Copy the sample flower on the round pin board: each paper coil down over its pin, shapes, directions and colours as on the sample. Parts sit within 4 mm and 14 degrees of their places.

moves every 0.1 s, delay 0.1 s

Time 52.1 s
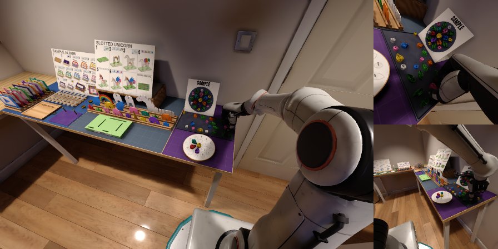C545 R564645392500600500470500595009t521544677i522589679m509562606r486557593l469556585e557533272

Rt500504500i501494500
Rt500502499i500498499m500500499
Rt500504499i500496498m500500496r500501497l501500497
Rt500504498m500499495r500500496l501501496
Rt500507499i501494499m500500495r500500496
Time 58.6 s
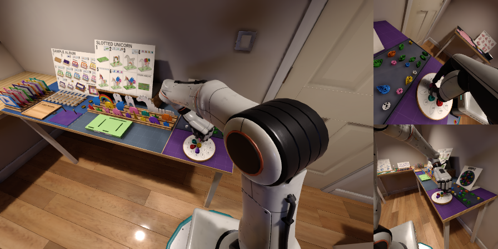C546 R519639364500600500597500476007t522545677i522586679m510562596r486559585l469558577e529538281

Rt500498500i500502500
R501500500t500498500i499503500
R501499501t500495500i499506500m500500502r500500501l500500501
Rt500498499i499504499m500499504r500498504l501498503
Rm500498505r500498505l501498504
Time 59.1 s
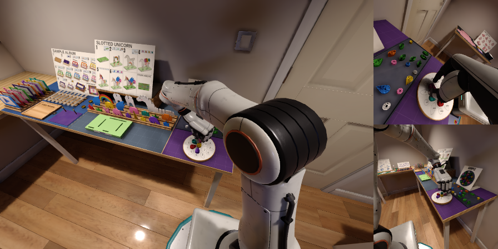C545 R525638365500600500597500476014t522541677i522590679m510562597r486558586l469558578e535537281

Rm499499505r500498504l501498504
Rr500500503
Rm499501503r500500503l500500503
R501497499m500501503
R500495500t500497500i500502500r500501502
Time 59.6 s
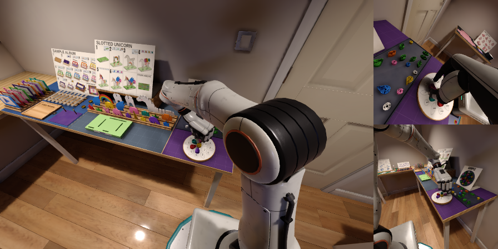C545 R525638365500600500597500476014t522542676i522592678m509561603r486556592l469555583e535537281

R500494500
R500494500t500497500i500503500
R500494505500499500500t500494500i500506500
R500496512
R499498522500498500500
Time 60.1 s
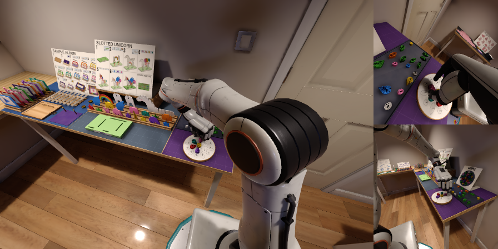C545 R525635367500600500597500477022t522536676i522597678m509562605r486557594l469556584e535538282

R498498532500497500500i499501500
R497498540501497500500
R497499544501496501500
R497499546501496501500
R497499547501496500500
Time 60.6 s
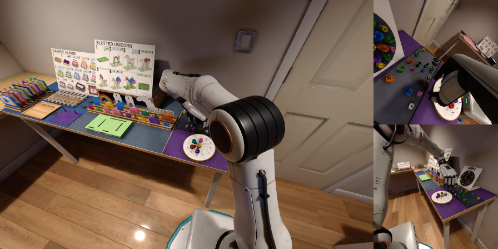C546 R516636387500600499598500483026t522534676i521599678m509562605r486557594l469556584e524549298

R496499548502496500500
R496500545502496501500
R497502539502496501500
R498506531502497501500
R499508521502498500500
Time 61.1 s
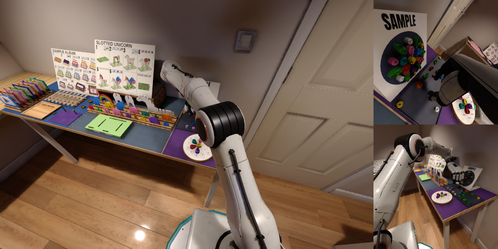C546 R514637410500600498599500489026t522534676i521599678m509562605r486557594l469556584e519566314

R500509513502498500500
R499506506
R500503502
hold
hold
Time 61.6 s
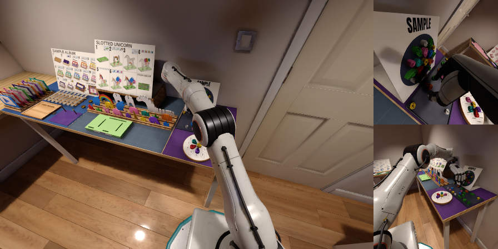C546 R514642415500600500600500491026t522534676i521599678m509562605r486557594l469556584e518569317

hold
hold
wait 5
R500498498
hold
hold
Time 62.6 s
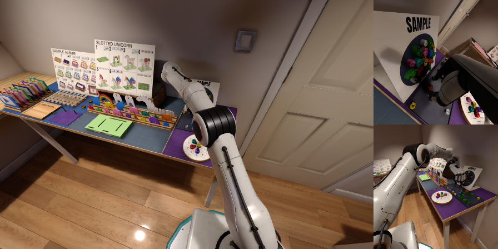C546 R514641415500600500600500491026t522534676i521599678m509562605r486557594l469556584e518569317

R501499499
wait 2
R501499502
R501500506t500502500i500497500
R501501507t500504500i500495500
R500501506t500504500i500495500
R500503504t500504500i500496500
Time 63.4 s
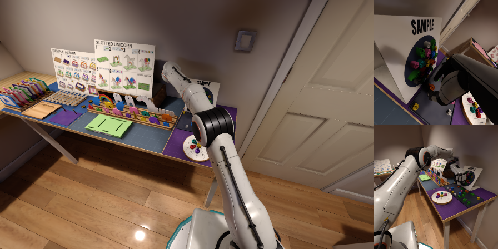C546 R514642418500600500600500491020t522537676i522595678m509562605r486557594l469556584e518573319

R501506501t499500500i500498500
R501508499t500503500i500495499m500500497r500500498l501500498
R500508499t500499500i500499500m500500501r500500501l501500500
R500506498500499500500t500503499i500496499m500500499r500500499l501500499
R500503497t500501500i500501500m500500502r500500501l500500501
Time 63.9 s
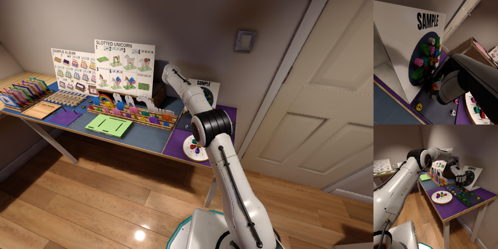C546 R514646419500600500600500491016t522539676i522592678m509561605r486557593l470556584e518574320

R500499495l500500501
R500499493i499502501
R500499493
R501500494
R501499496
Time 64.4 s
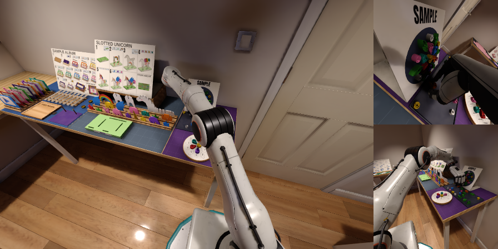C546 R514647416500600500600500492016t522540676i521593678m509561605r486557594l470556585e518570318

Ri500500499
hold
Rt500504500i501494500
Ri500497500
Rt500504500i500496500
Rt500503500i500495500
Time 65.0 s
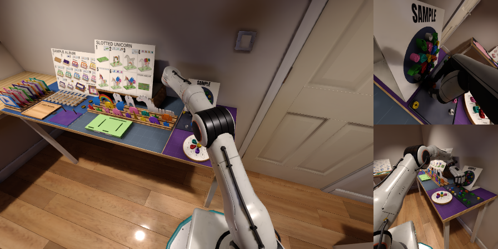C546 R514647416500600500600500492010t522544676i522589678m509561606r486557594l470556585e518570318

Rt499503500i500496500
Rt499503500i500495500
Rt500501500i500498500
Rt501503499i501496499m500500497r500500497l500500497
Rm500499495r500500496l501500496
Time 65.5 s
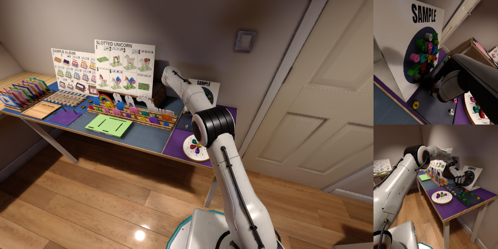C546 R514647416500600500600500492007t521545677i522585678m509562605r486557593l470556584e518570318

Rt501506499i501494499r500500496
Ri500495499m500500495r500500496l501501497
Rr500501496l500501497
Rt500505499m500501497
R500498498m500501497r499501498l500501498
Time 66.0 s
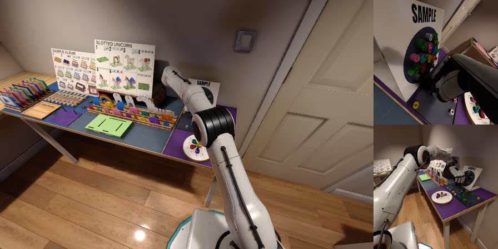C546 R514647416500600500600500492006t522546677i522584679m509562598r486558586l470557578e518570318

R500496498
R500491499
R501486499
R502482496500499500500
R502481490500497500500
